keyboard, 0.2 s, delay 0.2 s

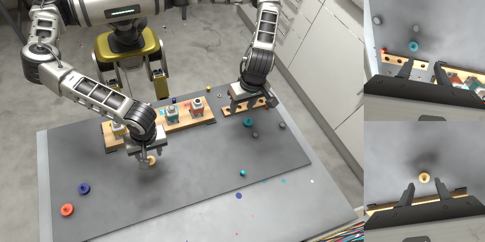R -88 693 307, 0 100 1, -95 0 -32, 52. L 206 658 457, 0 100 0, -95 0 -32, 52. Base. Camera 763, 2 85 53, 100 -2 0

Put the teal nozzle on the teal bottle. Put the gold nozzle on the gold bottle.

L> d7 f11
